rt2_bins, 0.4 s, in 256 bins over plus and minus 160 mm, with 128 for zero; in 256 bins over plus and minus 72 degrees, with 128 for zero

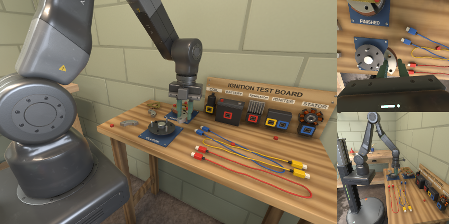R 455 -70 96, 0 0 -100, 40 -92 0, 27. Camera 39 -382 354, 66 62 -43, 69 -72 1

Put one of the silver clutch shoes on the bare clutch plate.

0 108 158 120 128 128 122 253
